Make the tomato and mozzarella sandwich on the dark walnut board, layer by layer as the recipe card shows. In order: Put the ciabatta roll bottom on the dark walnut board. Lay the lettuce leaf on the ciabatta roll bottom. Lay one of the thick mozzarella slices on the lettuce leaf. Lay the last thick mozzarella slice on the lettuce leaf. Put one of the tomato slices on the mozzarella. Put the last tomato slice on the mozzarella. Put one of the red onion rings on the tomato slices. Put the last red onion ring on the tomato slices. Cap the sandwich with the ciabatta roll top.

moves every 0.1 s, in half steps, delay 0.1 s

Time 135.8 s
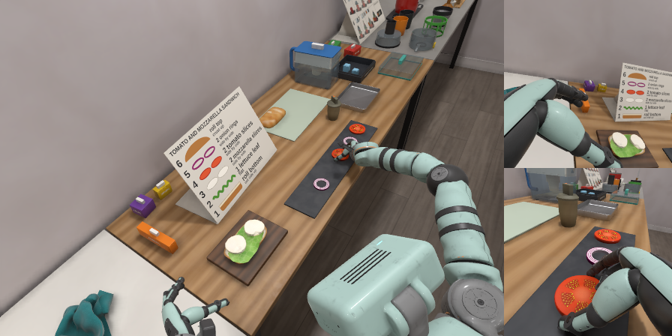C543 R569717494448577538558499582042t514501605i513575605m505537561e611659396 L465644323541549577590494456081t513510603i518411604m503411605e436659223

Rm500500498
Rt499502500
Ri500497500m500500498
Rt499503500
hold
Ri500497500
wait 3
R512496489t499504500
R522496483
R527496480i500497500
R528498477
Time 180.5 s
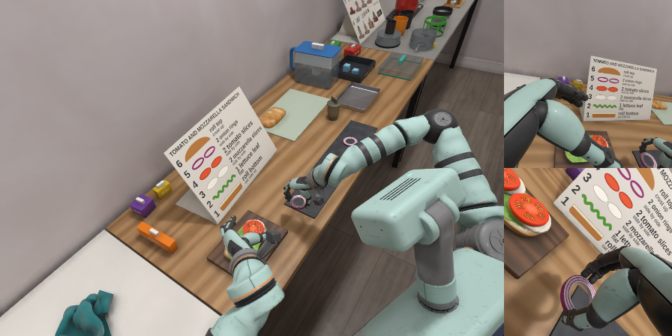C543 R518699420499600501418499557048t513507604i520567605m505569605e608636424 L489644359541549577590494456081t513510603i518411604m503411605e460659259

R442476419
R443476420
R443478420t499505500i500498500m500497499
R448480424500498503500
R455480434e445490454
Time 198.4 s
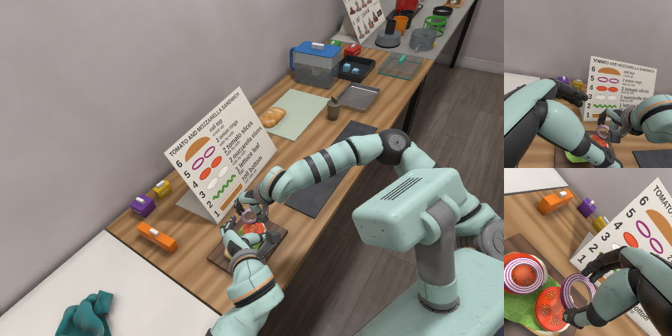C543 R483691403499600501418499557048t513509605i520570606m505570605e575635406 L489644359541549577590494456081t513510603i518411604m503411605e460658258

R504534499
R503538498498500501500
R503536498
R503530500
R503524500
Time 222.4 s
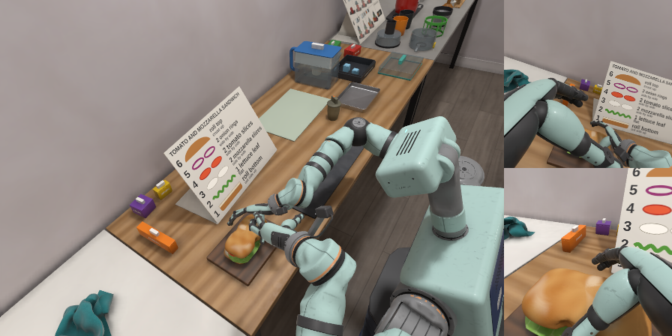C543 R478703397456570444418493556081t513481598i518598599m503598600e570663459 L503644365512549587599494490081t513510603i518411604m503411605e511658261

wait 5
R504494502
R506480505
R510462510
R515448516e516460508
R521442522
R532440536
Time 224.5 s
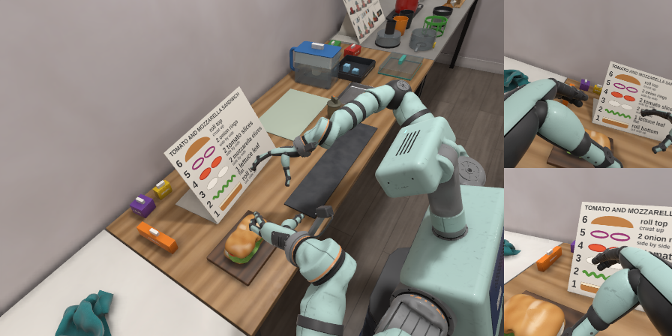C543 R499672423456571444417493556081t513481598i518598599m503598600e601642475 L503644365512549587599494489081t513510603i518411604m503411605e511659261

hold
hold
hold
hold
hold
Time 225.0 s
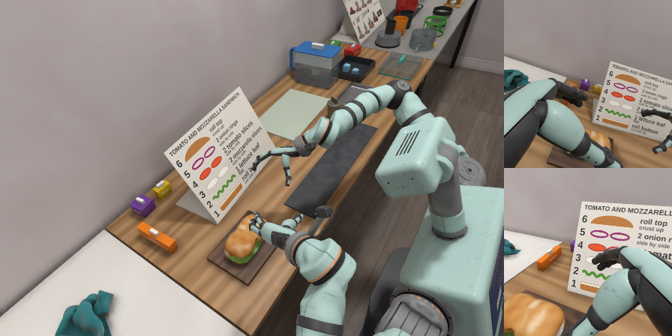C543 R499672424456571444417493556081t513481598i518598599m503598600e601642475 L503644365512549587599494490081t513510603i518411604m503411605e511659261

hold
hold
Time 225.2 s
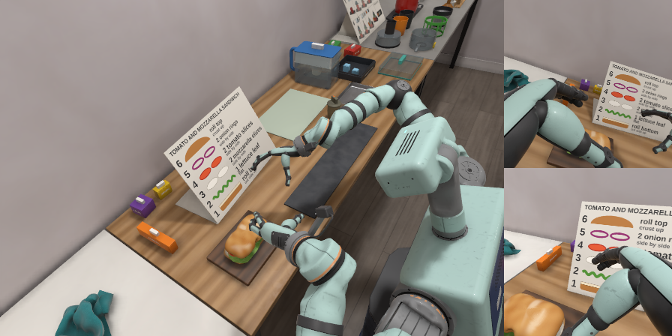C543 R499672424456571444417493556081t513481598i518598599m503598600e601642475 L503644365512549587599494490081t513510603i518411604m503411605e511659261

hold
hold
hold
hold
hold
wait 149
done
